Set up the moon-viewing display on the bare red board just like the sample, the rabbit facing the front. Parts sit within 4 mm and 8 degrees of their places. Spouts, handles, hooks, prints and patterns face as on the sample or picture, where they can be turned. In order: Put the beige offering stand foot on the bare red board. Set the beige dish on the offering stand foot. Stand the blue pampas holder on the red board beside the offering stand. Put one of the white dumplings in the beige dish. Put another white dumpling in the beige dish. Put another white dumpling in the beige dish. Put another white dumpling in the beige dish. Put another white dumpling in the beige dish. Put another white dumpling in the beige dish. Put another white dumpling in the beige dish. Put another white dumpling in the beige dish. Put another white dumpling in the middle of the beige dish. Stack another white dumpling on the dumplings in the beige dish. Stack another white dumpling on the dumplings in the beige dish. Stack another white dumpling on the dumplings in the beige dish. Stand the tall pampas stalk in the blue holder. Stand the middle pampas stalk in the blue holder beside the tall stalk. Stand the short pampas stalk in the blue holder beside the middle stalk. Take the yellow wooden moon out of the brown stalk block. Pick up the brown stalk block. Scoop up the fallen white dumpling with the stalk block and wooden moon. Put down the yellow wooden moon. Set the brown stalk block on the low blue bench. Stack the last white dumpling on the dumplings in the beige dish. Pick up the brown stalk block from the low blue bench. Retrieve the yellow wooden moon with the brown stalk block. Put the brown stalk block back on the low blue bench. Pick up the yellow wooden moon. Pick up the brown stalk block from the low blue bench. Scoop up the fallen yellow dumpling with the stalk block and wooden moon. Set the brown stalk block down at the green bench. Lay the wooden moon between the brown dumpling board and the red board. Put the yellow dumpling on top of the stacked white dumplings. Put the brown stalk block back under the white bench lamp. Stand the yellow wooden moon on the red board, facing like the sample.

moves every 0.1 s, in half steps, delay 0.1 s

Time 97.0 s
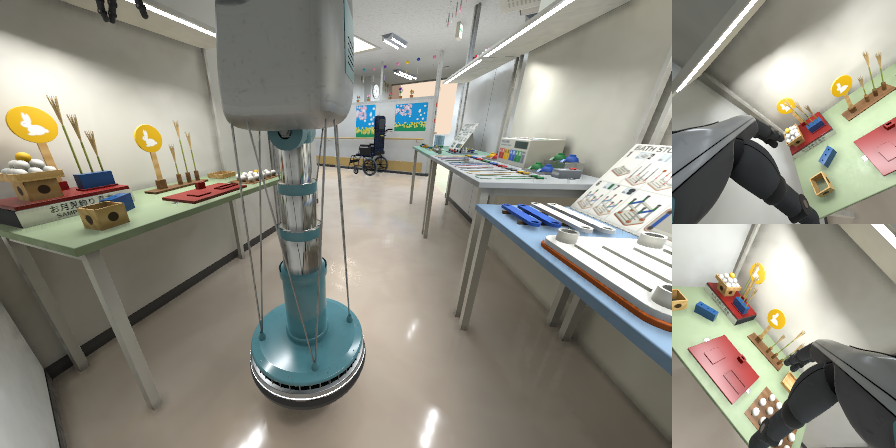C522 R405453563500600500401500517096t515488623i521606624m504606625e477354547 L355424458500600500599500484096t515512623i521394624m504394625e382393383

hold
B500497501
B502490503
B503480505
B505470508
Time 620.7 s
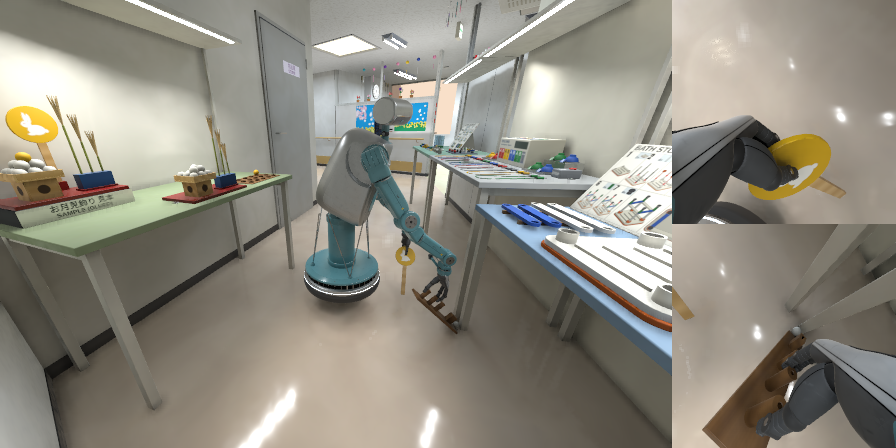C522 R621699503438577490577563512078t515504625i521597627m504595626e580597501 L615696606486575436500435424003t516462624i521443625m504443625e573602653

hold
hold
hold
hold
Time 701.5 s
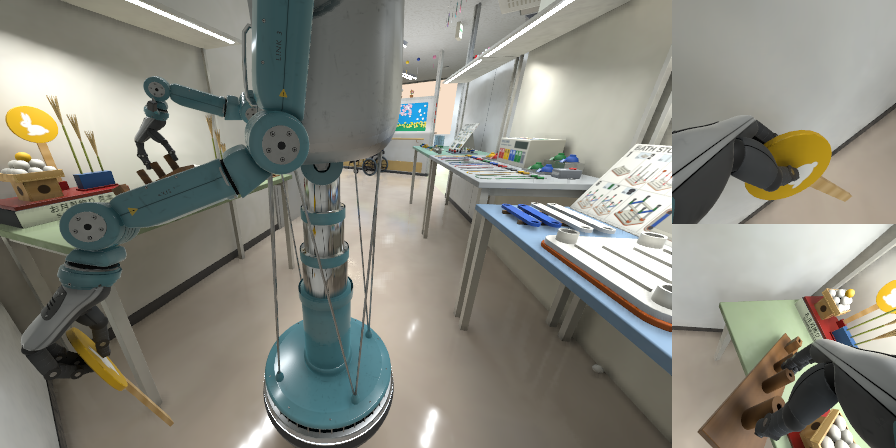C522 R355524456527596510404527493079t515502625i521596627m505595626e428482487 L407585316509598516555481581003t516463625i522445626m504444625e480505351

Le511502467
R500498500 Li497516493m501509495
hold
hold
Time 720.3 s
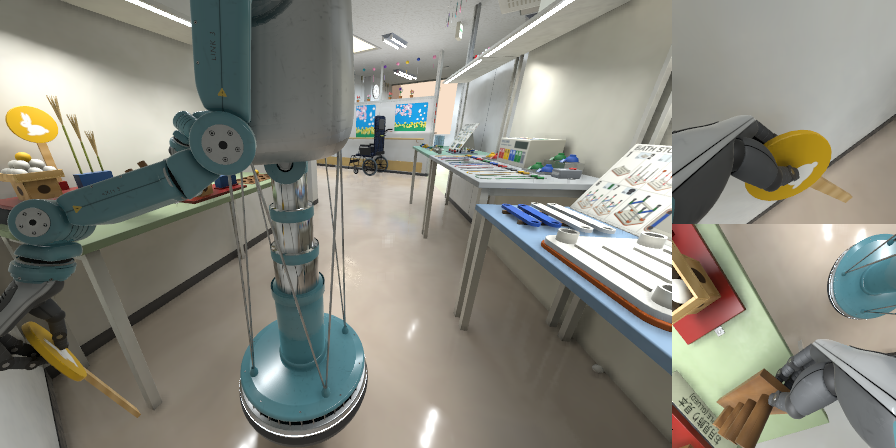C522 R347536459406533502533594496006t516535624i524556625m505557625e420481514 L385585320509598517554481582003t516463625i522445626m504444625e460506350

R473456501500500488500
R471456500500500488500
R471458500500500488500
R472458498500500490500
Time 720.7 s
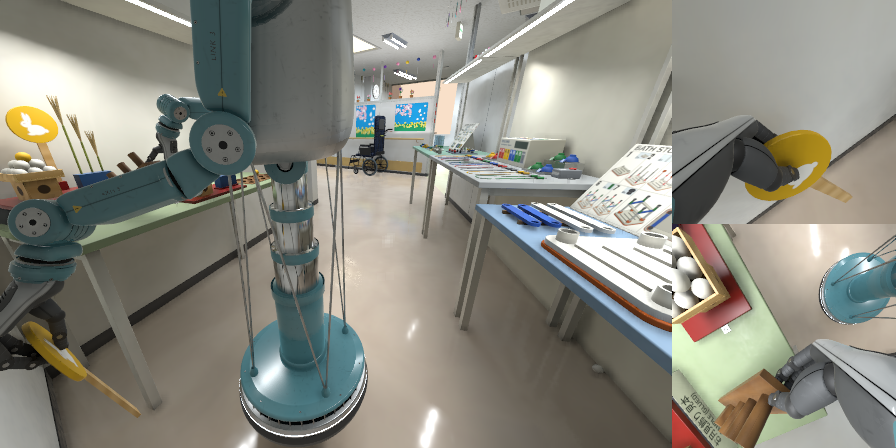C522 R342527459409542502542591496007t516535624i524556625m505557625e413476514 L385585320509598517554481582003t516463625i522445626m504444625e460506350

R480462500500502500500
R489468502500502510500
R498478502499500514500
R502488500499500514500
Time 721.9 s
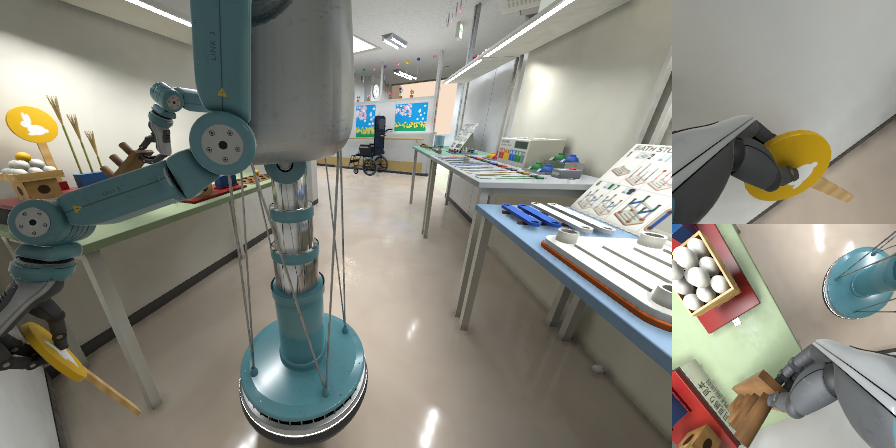C522 R338519459407538503538593496007t517534625i522555625m505556625e411474514 L385585320509598517554481582003t516463624i521445626m504444625e460506350

hold
hold
hold
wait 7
Rt504533484i498479490m500492497
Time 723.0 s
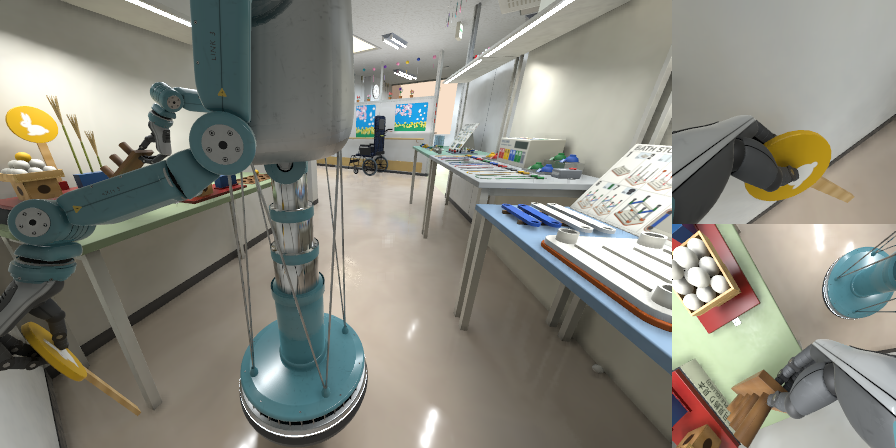C522 R338519459407538503538593496007t517534625i522555625m505556625e411474514 L385585320509598517554481582003t516463624i521445626m504444625e460506350

hold
hold
Ri500480491
hold
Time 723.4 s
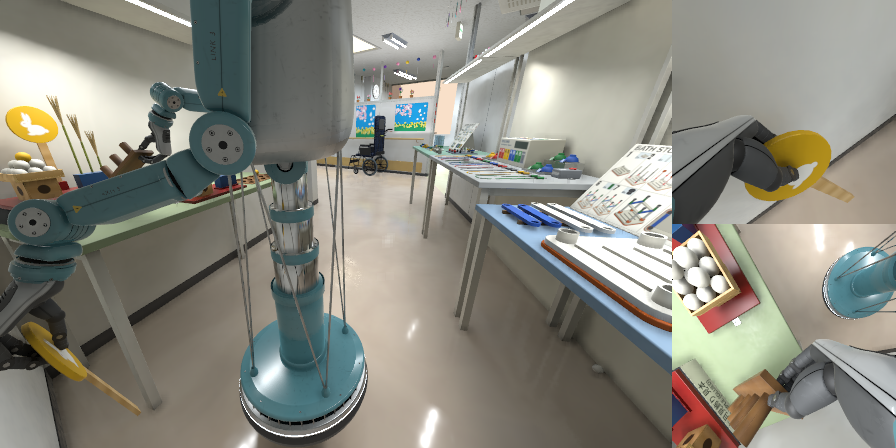C522 R338519459407538503538593496007t516534624i519556625m504556625e411474514 L385585320509598517554481582003t516463624i521445626m504444625e460506350

hold
Ri503481492
hold
hold
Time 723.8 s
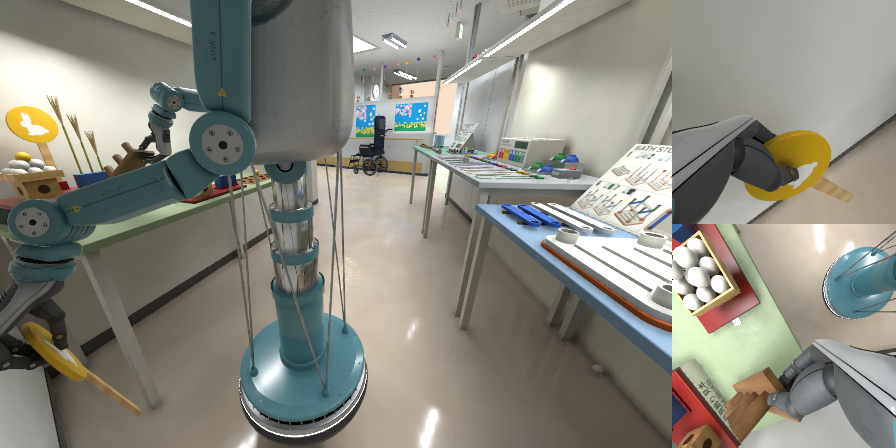C522 R338519459407538503538593496007t517534624i520556625m504555625e411474514 L385585320509598517554481582003t516463624i521445626m504444625e460506350

Rt502532484i498479490
hold
hold
hold
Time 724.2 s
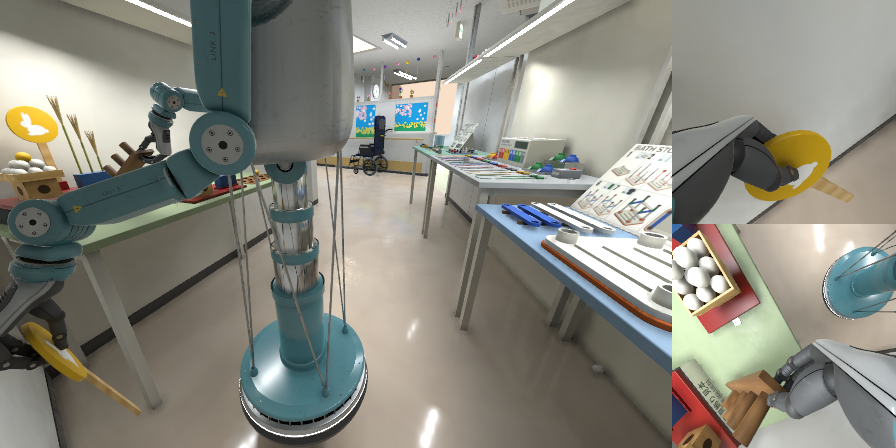C522 R338519459407538503538593496007t517533624i525555625m504556625e411474514 L385585320509598517554481582003t516463624i521445626m504444625e460506350

hold
hold
hold
R500486500
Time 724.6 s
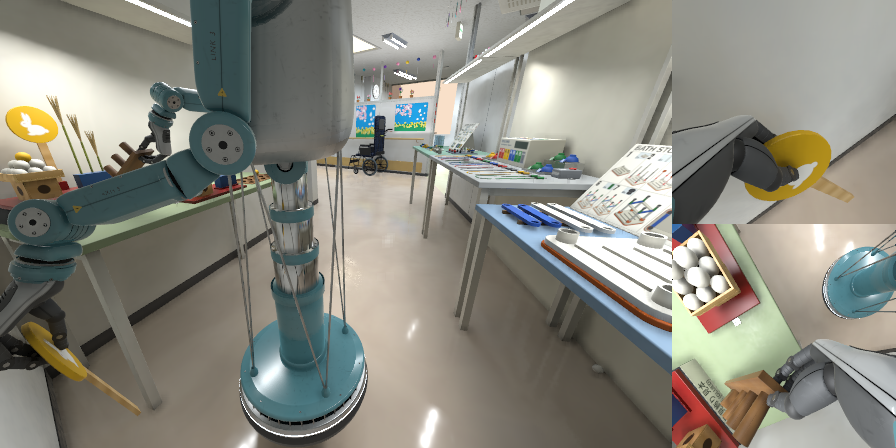C522 R338519459407538503538593496008t517533624i525555625m504556625e411474514 L385585320509598517554481582003t516463624i521445626m504444625e460506350

R500474500500500500500
R500464500499500496500i495479490
R500458500499500494500
R500454500499500494500
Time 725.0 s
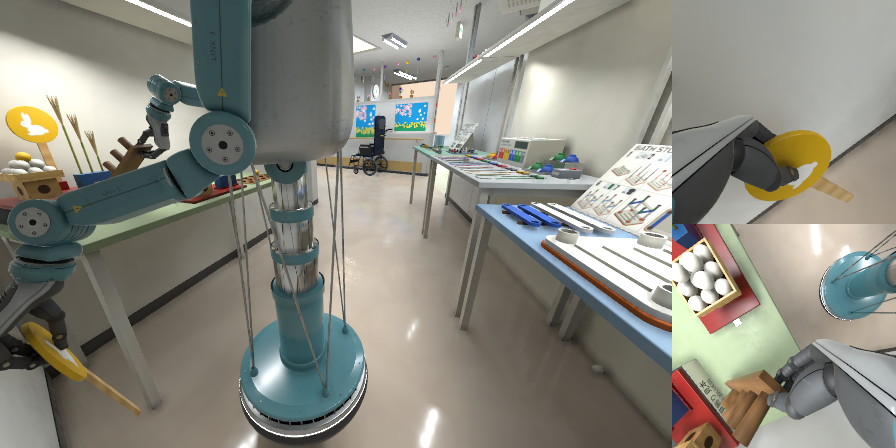C522 R338514459409541503540591495008t517534624i522556625m504556625e410472514 L385585320509598517554481582003t516463624i521445626m504444625e460506350

R498452500499500494500t502533484i499480491
R500460500501500496500
R500470500501500496500
R500482500
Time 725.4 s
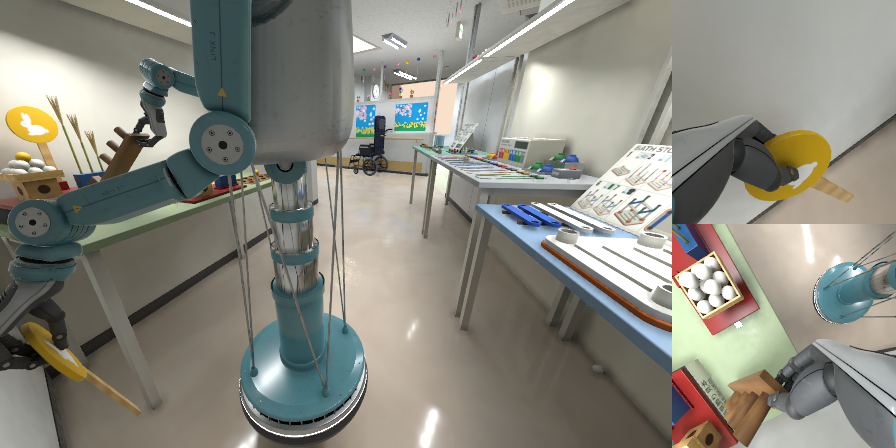C522 R338505459411546503546589495007t516534624i522556625m504556625e406468514 L385585320509598517554481582003t516463624i521445626m504444625e460506350

hold
hold
hold
B497500500
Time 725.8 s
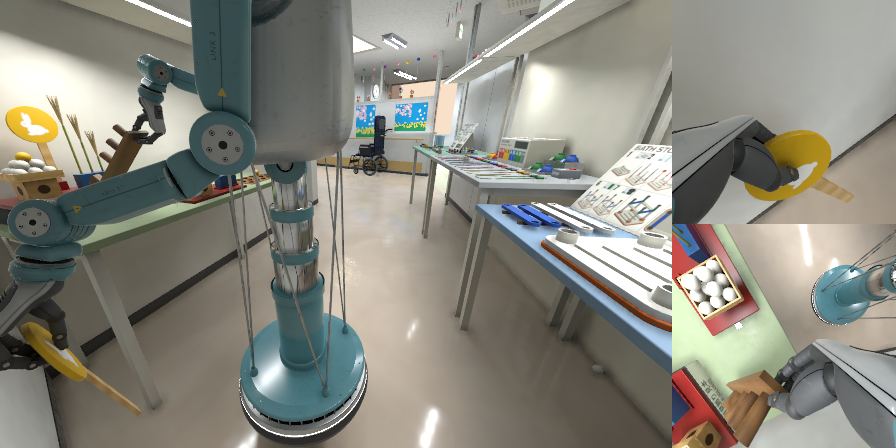C522 R338504459412547502547588495007t516534624i523556625m504557626e405467514 L385585320509598517554481582003t516463624i521445626m504444625e460506350

B490500500
B481499500
B471499501
B461499501
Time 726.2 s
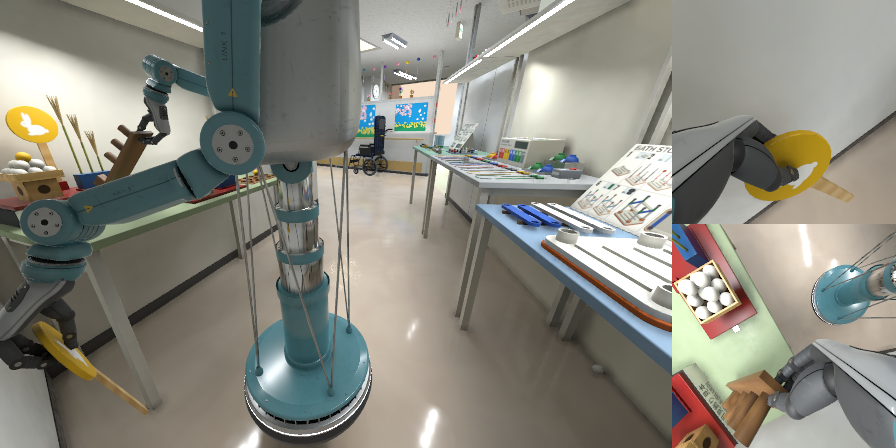C522 R343504460412547503547588495007t516534624i523556625m504557626e410467515 L391585320509598517554481582003t516463624i521445626m504444625e464506350

B452499501
B446498501
B441498502
B437498502
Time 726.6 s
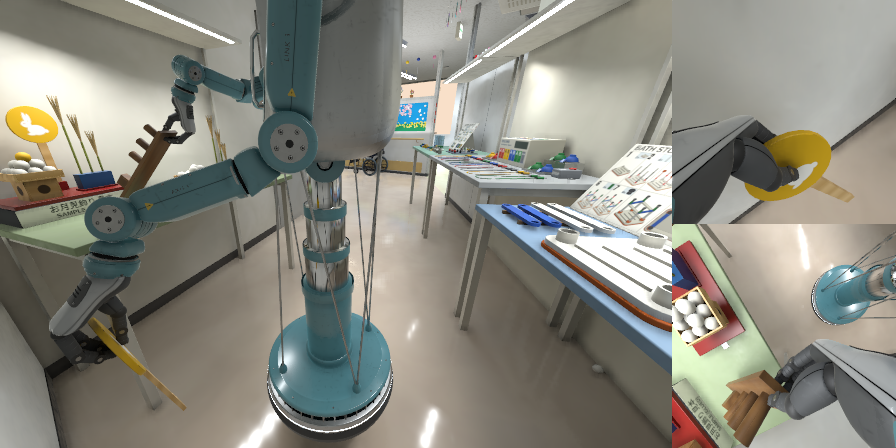C522 R365504462412547502547588496007t516534624i523556625m504557626e429467517 L413585323509598517554481582003t516463624i521445626m504444625e484506353

B434498502
B433498502
B434498501
Lt501478491i499515493m501507496 B437498501
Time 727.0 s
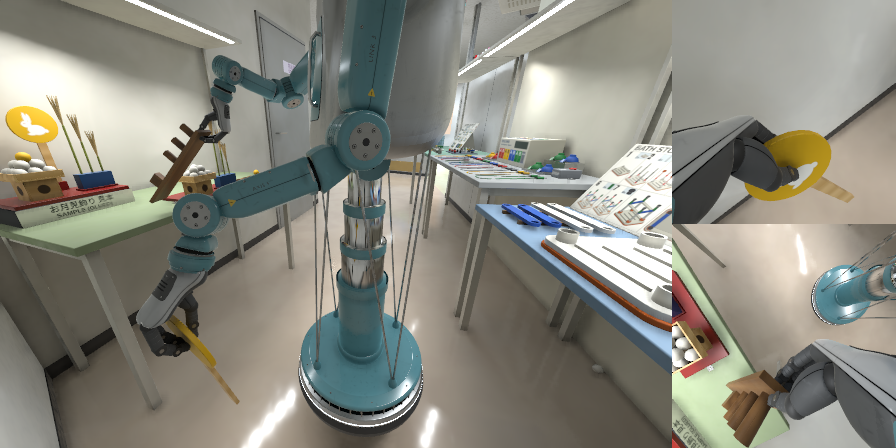C522 R394504465412547502547588496007t516534624i523556625m504557626e457467520 L442585326509598517553481583003t516463624i521445626m504444625e513506356

B441498502
B446498502
B452498501
B460499501
